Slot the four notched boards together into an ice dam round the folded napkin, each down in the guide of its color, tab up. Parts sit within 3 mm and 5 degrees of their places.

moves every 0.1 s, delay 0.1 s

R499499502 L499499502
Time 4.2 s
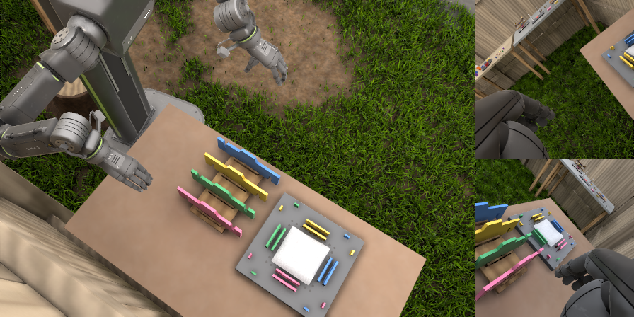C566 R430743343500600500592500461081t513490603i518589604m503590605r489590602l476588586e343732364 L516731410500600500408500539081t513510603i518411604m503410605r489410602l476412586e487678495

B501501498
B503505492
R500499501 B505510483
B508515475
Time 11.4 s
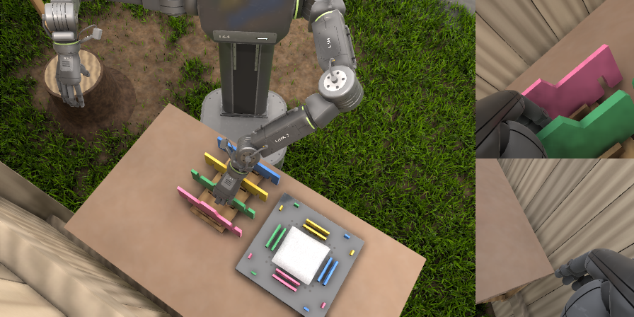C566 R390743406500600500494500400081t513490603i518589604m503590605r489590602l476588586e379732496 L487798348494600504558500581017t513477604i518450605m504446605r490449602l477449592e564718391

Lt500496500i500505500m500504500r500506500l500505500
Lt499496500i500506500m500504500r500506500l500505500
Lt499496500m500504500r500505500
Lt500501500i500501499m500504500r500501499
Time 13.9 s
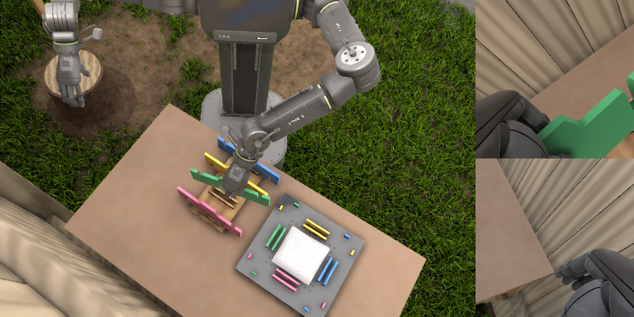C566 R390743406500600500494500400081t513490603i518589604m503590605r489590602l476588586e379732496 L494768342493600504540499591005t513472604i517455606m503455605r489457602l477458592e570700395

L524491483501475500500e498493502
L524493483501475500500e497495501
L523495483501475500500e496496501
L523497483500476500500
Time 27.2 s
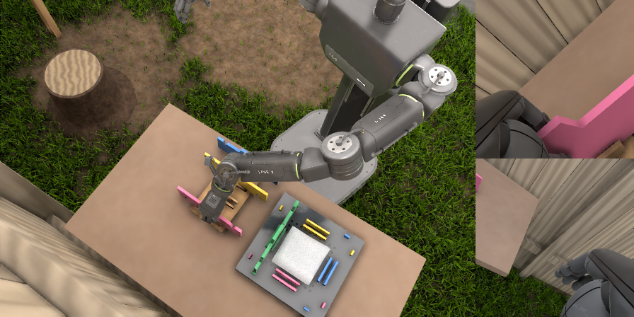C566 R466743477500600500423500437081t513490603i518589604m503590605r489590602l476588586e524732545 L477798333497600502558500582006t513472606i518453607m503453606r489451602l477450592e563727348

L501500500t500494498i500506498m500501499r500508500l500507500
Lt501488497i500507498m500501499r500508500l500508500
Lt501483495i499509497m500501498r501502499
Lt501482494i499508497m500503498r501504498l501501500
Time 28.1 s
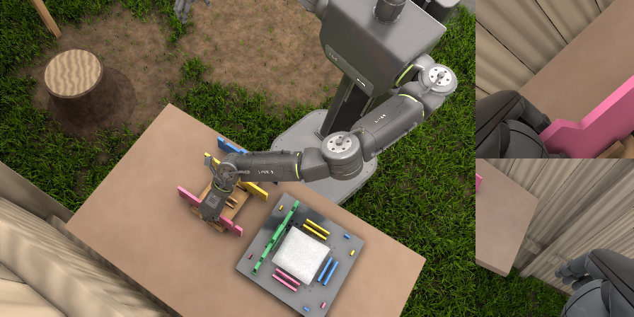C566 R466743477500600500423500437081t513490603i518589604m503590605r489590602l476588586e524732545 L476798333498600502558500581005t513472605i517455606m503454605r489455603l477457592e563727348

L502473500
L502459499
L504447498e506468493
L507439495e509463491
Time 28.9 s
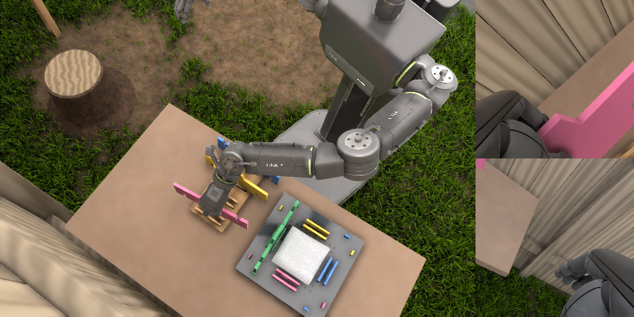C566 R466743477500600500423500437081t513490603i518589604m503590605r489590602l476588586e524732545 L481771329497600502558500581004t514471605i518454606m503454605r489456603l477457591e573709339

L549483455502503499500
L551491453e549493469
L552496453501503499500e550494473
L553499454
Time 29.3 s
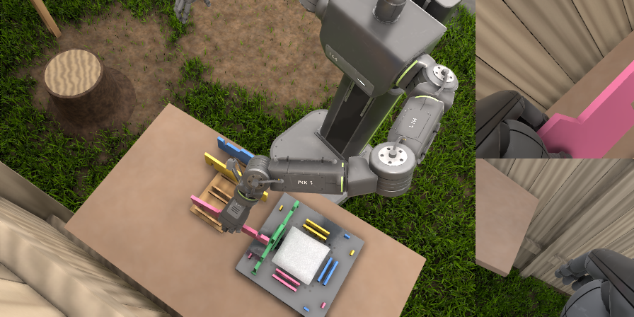C566 R466743476500600500423500437081t513490603i518589604m503590605r489590602l476588586e524732545 L497765314498600503560499580004t514471605i518454606m503454605r489456603l477457591e589706328

L554499454501503499500
L554499454
L554501454502503499500
L553503454e545507488
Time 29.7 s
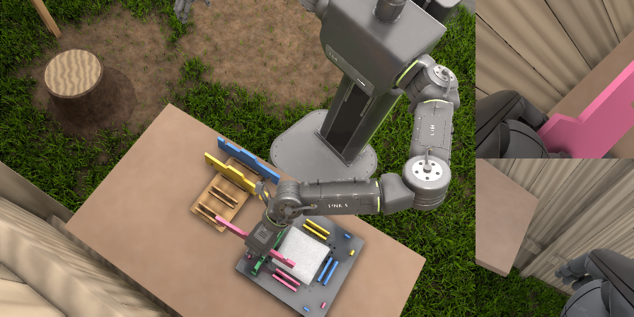C566 R466743477500600500423500437081t513490603i518589604m503590605r489590602l476588586e524732545 L514765300499600504563497578004t514471605i518454606m503454605r489456603l477457591e606707322

L551509457501502499500t499485495i499510496r501503498e540508491
L546516462501502499500e533511493
L536522471e524513495
L524525481e514512497
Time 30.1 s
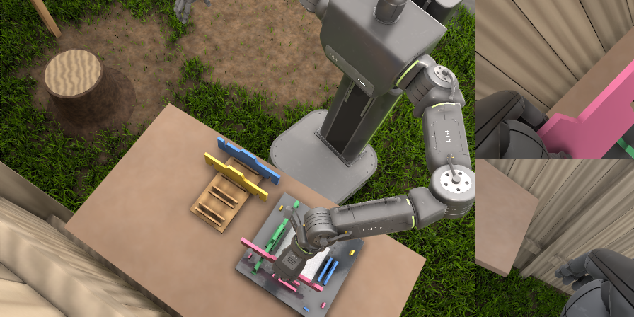C566 R466743476500600500423500437081t513490603i518589604m503590605r489590602l476588586e524732545 L529769286500600506565496576004t513471605i517454606m503454605r490457602l477457591e618710319

L513522490r500501499
hold
hold
L502501501
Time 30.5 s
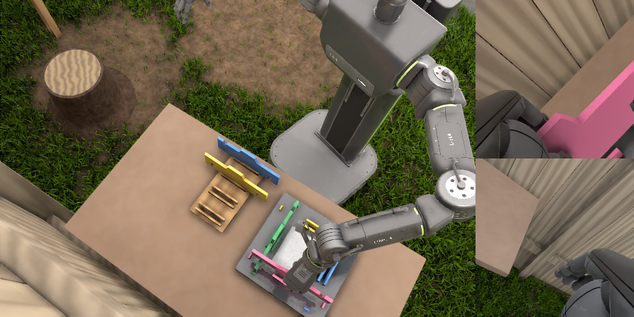C566 R466743476500600500423500437081t513490603i518589604m503590605r489590602l476588586e524732545 L534776282500600507565495576004t513471605i517454606m503454605r489456602l477457591e620712319

hold
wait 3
L500499500
L500499501
L500499501
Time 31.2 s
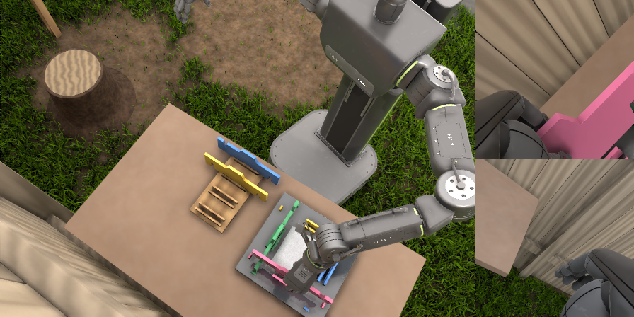C566 R466743476500600500423500437081t513490603i518589604m503590605r489590602l476588586e524732545 L534776282500600506565495576004t513471605i517454606m503454605r489456602l477457591e620713319

hold
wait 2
L502500501498501504500
L503503502496502507500
L503509502
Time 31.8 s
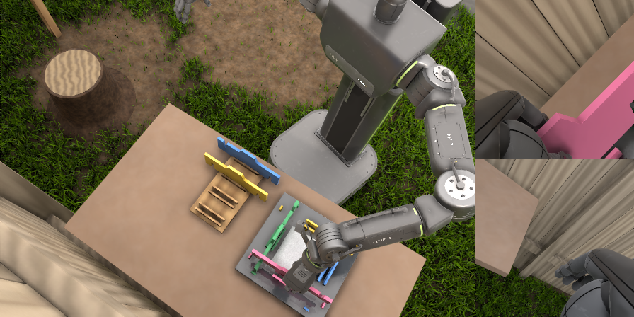C566 R466743476500600500423500437081t513490603i518589604m503590605r489590602l476588586e524732545 L534776283498600505565497576004t513471605i517454606m503454605r489456602l477457591e621713318

L502515502498501504500
L501519501
L501520501t498486496r500501500
L501516501
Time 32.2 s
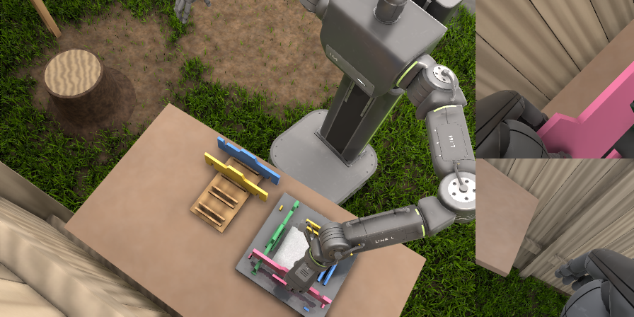C566 R466743476500600500423500437081t513490603i518589604m503590605r489590602l476588586e524732545 L534781283494600503566502575004t513471605i517454606m503454605r489456602l477457591e622716318

L501512501
hold
hold
hold
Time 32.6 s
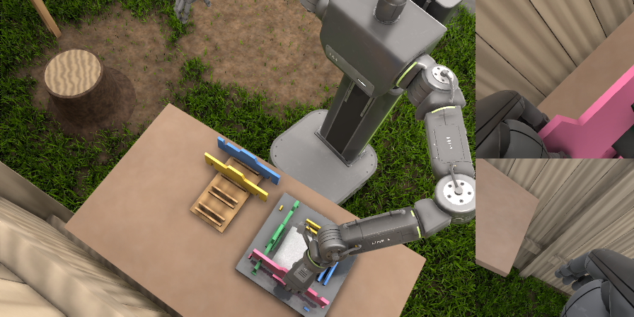C566 R466743476500600500423500437081t513490603i518589604m503590605r489590602l476588586e524732545 L534785283494600503566502575005t513471605i517454606m503454605r489456602l477457591e621717318

hold
L501500501502498499500
L501500501503496497500
hold
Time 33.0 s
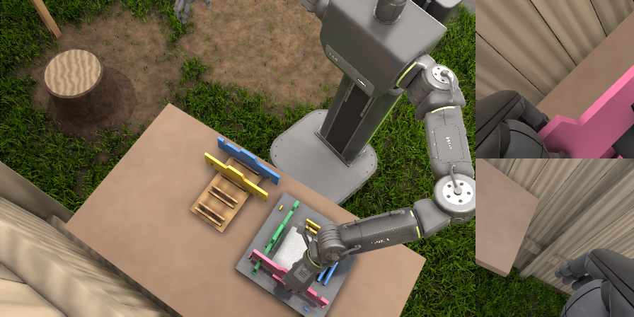C566 R466743476500600500423500437081t513490603i518589604m503590605r489590602l476588586e524732545 L534785283495600504565500576005t513471605i517454606m503454605r489456602l477457591e621717318

L501500501
L501505501
L501511500
L501516500
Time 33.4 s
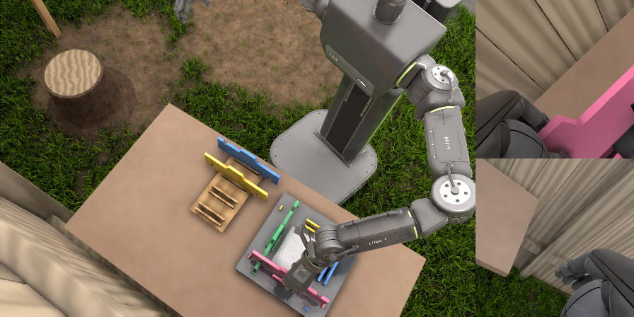C566 R466743476500600500423500437081t513490603i518589604m503590605r489590602l476588586e524732545 L534787283496600505564498577005t513471605i517454606m503454605r489456602l477457591e620718318

L501518500e492506500
L501517500
L502516500
L501513501
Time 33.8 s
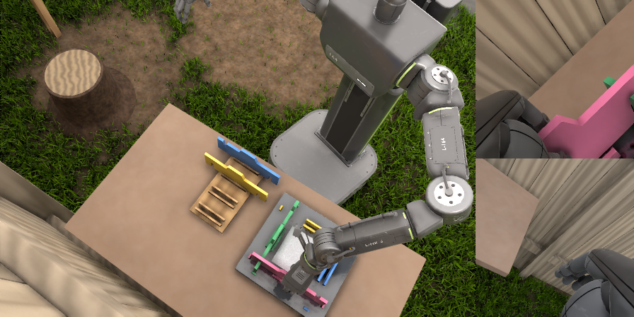C566 R466743476500600500423500437081t513490603i518589604m503590605r489590602l476588586e524732545 L534793283496600505564498577005t513471605i517454606m503454605r489456602l477457591e618720318

L501511501
hold
L501503500
hold
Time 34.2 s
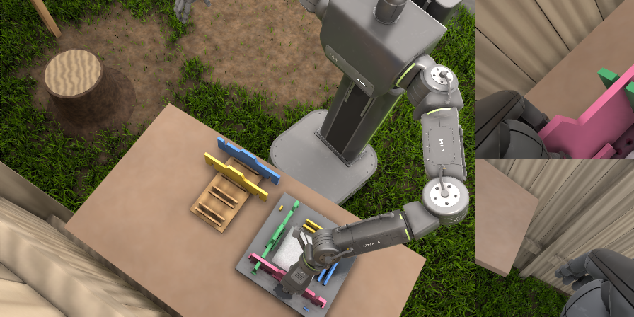C566 R466743476500600500423500437081t513490603i518589604m503590605r489590602l476588586e524732545 L534796283496600505564498577005t513471605i517454606m503454605r489456602l477457591e617721318

Lt499485495i500509497r500502499
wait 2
Lt500493498i500505499m500501500r500501500
L501499500t500501500i499500500m500501500r501500500
Li500499500m500499500r500499500l500499500
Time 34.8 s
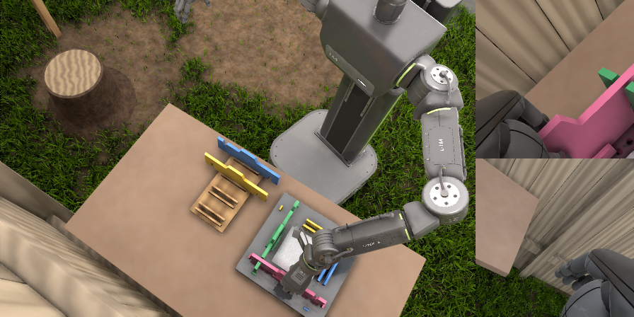C566 R466743477500600500423500437081t513490603i518589604m503590605r489590602l476588586e524732545 L534796283496600505564498577006t513472605i517453607m503454605r489456602l477457591e617721318

L501499500t500501500i500496501m500498500r500498500l500498500
Lt500501500i500496500m500497500r500497500l500497500
Lt500502500i500493501m500497500r500496500l500496500
Lt500506499i500491499m500492500r500493499l500490500
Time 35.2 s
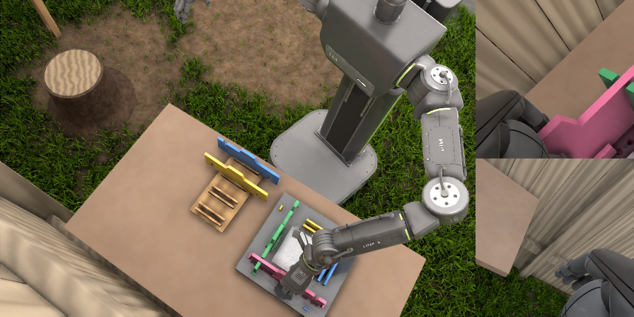C566 R466743476500600500423500437081t513490603i518589604m503590605r489590602l476588586e524732545 L534796283496600505564498577011t513474606i517450607m503451605r489453602l478454591e617721318

Lt500510499i500486499m500487500r500488500l499485501
L501495501t500514499i500486498m500486500r500484500l498483501
L501487501t500510500m500489500r500487500l500489500
L501474501i501496499r500492500l501491499
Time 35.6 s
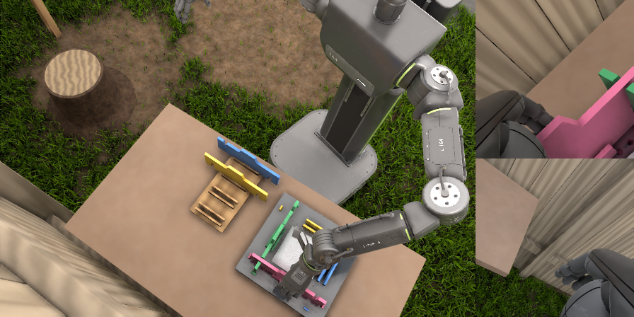C566 R466743476500600500423500437081t513490603i518589604m503590605r489590602l476588586e524732545 L534794283496600505564498577039t513487605i517434605m503436605r489437602l476436592e618721318

L501459503t500501500
L499450511l500497500e508476501
L496452528500499499500
L492461546
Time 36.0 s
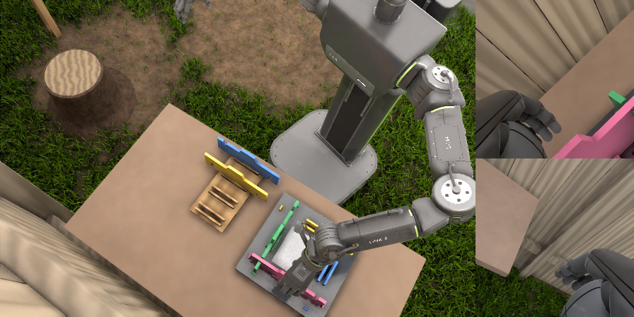C566 R466743476500600500423500437081t513490603i518589604m503590605r489590602l476588586e524732545 L533781286496600505564498577042t513488605i518433605m503434605r489433602l477431592e621714318

L489475561499499499500
L487487569499499499500
L485495572499498499500e480490503
L485500573499498499500e470491505
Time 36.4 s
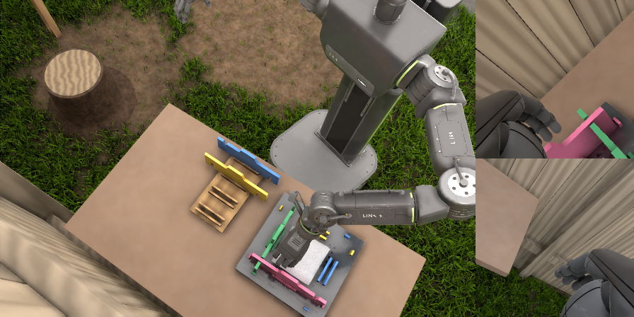C566 R466743477500600500423500437081t513490603i518589604m503590605r489590602l476588586e524732545 L529774306497600504562499578042t513488605i518433605m503434605r489433602l477431592e618710319

L483501573499498499500e463491507
L483502573499499499500e459493509
L482501573499499499500e452494513
L481502573499499498500e446486520
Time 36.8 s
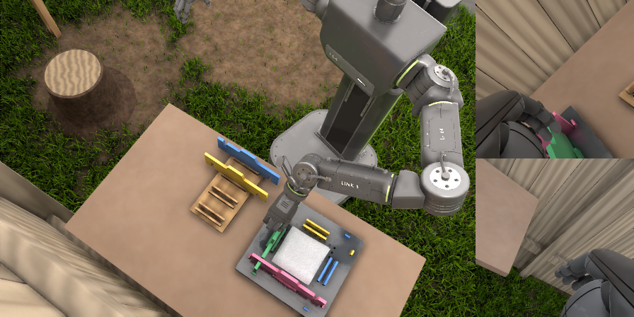C566 R466743477500600500423500437081t513490603i518589604m503590605r489590602l476588586e524732545 L523775330498600502561499580042t513488605i518433605m503434605r489433602l477431592e606707322

L480502572499499498500e439476530
L479502571499498498500e437472538
L478502570498498499500e436469548
L478504568498498499500e439473554
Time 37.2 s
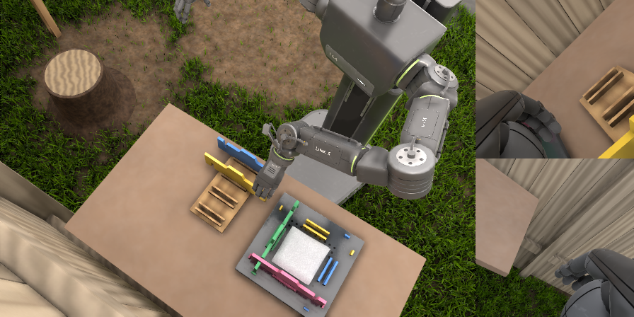C566 R466743477500600500423500437081t513490603i518589604m503590605r489590602l476588586e524732545 L515776353501600501559499581042t513488605i518433605m503434605r489433602l477431592e586699332

L478507564e445485552
L480510556499499499500e454499545
L485513544e465508533
L491514530
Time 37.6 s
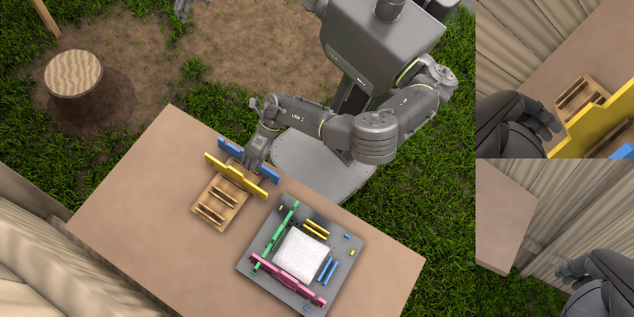C566 R466743477500600500423500437081t513490603i518589604m503590605r489590602l476588586e524732545 L508779372502600499558500582042t513488605i518433605m503434605r489433602l477431592e569696348

L496509516
hold
hold
hold
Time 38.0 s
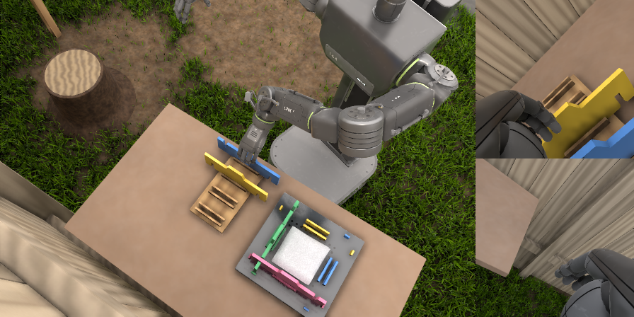C566 R466743477500600500423500437081t513490603i518589604m503590605r489590602l476588586e524732545 L507781376502600499558500582042t513488605i518433605m503434605r489433602l477431592e566698350

L501507500t500498500i500501500m500502500r500502500l500501500
L501515500500499500500t500495500i500505500m500505500r500505500l500504500
L501525500t500495500l500504500
L501531500t500495500i500504500m500505500r500505500l500504500
L501532500t500495500i500504500m500505500r500505500l500504500
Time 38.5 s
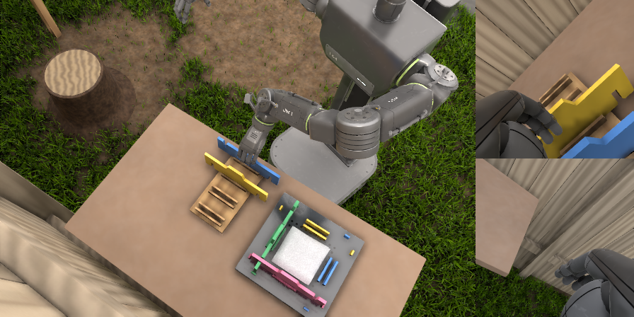C566 R466743477500600500423500437081t513490603i518589604m503590605r489590602l476588586e524732545 L507787376502600499557500582033t513484605i518438605m503438605r489438602l477435592e564703351

L502530500t500495500i500504500m500505500r500505500l500504500e492519504
L502524499t500495500i500504500m500505500r500505500l500504500e493515505
L502517500t500495500i500504500m500505500r500505500l500505500
L502510500t500495500i500504500m500505500r500505500l500505500
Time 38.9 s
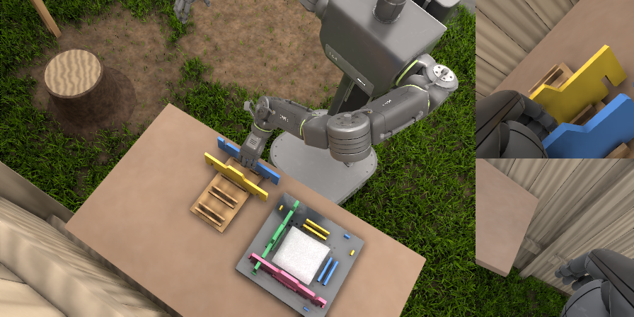C566 R466743477500600500423500437081t513490603i518589604m503590605r489590602l476588586e524732545 L507796376502600499557500582022t513478605i518442605m503444605r489444602l477440592e562708352

Lt500495500i500504500m500505500r500505500l500505500
Lt499495500i500504500m500505500r500505500l500505500
Lt499495500i500504500m500505500r500506500l500506500
Lt500494500i500504500m500505500r500506500l500506500
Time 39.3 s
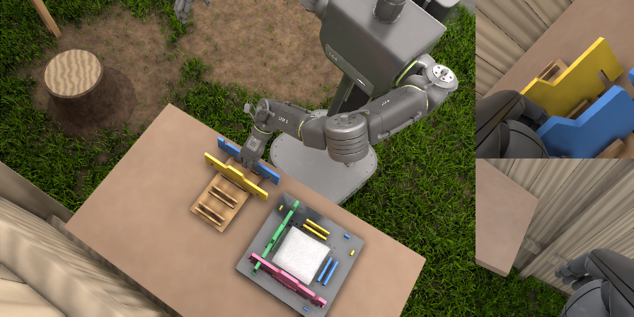C566 R466743477500600500423500437081t513490603i518589604m503590605r489590602l476588586e524732545 L507798376502600499557500582010t513472605i518448605m503451605r489450602l477447592e562709352

Lt500499500i500504500m500501500r501506500l500506500
Lt500499499i500504500r501500499l500506500
Li500505500l500505500
Li500505500
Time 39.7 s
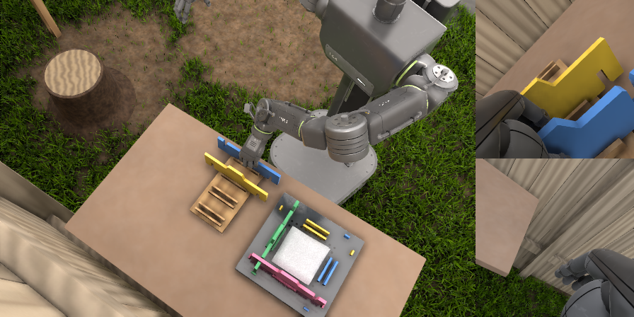C566 R466743477500600500423500437081t513490603i518589604m503590605r489590602l476588586e524732545 L507798376502600499557500582008t512472605i518452605m503452606r490453603l477454592e562709352

Lt500496499i500502500m501501500
Lt501491498i500501499m501502499
Lt501486496i499503498m500503499
Lt501485495i499505497m500503498r500501500l501502499
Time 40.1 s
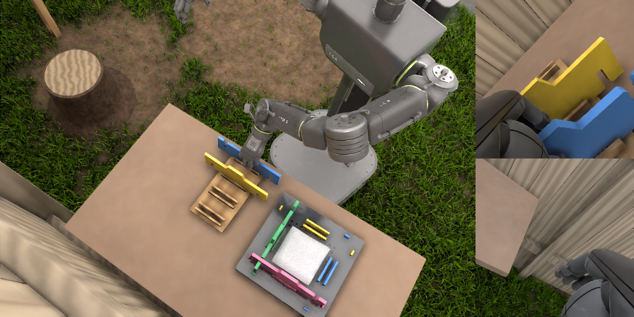C566 R466743477500600500423500437081t513490603i518589604m503590605r489590602l476588586e524732545 L507798376502600499557500582006t513472605i518453606m504453605r490453602l476455592e562709352

hold
Li500506498
Lm500503499
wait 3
L501490500
L501479500
